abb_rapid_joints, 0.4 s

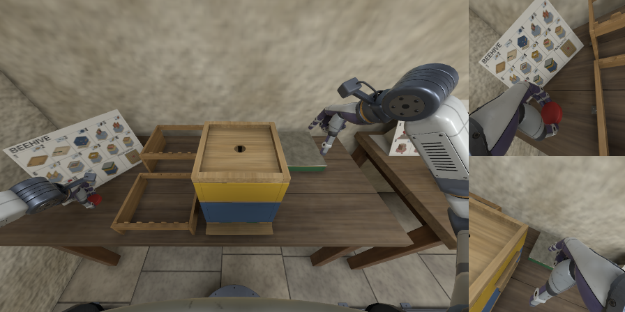R joints 52 56 -23 124 66 -96 53, 500 -250 382, 2 25 -97, 100 -4 1, 72, tips 15 -13 123, 15 104 124, 6 43 74, -10 40 66, -22 39 60. L joints 86 96 -112 111 41 -49 76, 427 550 136, 0 0 -100, -80 -60 0, 41, tips 16 -15 124, 24 -72 125, 6 -70 125, -9 -40 61, -21 -39 55. Torso joints 729. Base. Head 0 46. Camera 130 0 682, 70 0 -72, 0 -100 0
T_ROB_R: MoveAbsJ [52.2,56.2,-22.9,124.1,66.1,-95.9,53.4], vmax, fine, tool0;
T_ROB_R: g_MoveTo 71.5;
T_ROB_R: Set_thumb [15.3,-12.6,122.9];
T_ROB_R: Set_index [15.4,104.5,124.1];
T_ROB_R: Set_middle [6.5,43.5,74.2];
T_ROB_R: Set_ring [-10.2,40.1,65.7];
T_ROB_R: Set_little [-21.7,38.7,59.8];
T_ROB_L: MoveAbsJ [86.4,96.4,-112.1,111.3,40.6,-49.1,75.7], vmax, fine, tool0;
T_ROB_L: g_MoveTo 41.1;
T_ROB_L: Set_thumb [15.6,-14.8,124.2];
T_ROB_L: Set_index [23.6,-71.8,125.2];
T_ROB_L: Set_middle [6.0,-70.0,125.0];
T_ROB_L: Set_ring [-9.5,-40.4,60.8];
T_ROB_L: Set_little [-20.8,-39.1,55.1];
Set_torso [729.1];
Set_base [0.0,0.0,0.0];
Set_head [0.1,45.9];

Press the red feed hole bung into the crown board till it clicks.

T_ROB_R: MoveAbsJ [52.3,56.2,-23.0,124.1,66.1,-96.0,53.4], vmax, fine, tool0;
T_ROB_R: g_MoveTo 71.6;
T_ROB_R: Set_thumb [15.1,-12.5,123.0];
T_ROB_R: Set_index [15.7,105.5,123.8];
T_ROB_R: Set_ring [-10.2,40.2,65.8];
T_ROB_R: Set_little [-21.4,38.7,59.8];
T_ROB_L: MoveAbsJ [90.3,95.3,-101.7,121.9,48.6,-64.4,70.8], vmax, fine, tool0;
T_ROB_L: g_MoveTo 26.5;
T_ROB_L: Set_thumb [17.4,-43.8,117.7];
T_ROB_L: Set_index [21.8,-56.2,121.1];
T_ROB_L: Set_middle [5.8,-55.5,120.0];
T_ROB_L: Set_ring [-10.5,-40.4,57.3];
T_ROB_L: Set_little [-20.9,-40.1,52.7];
Set_base [0.0,-0.1,0.0];
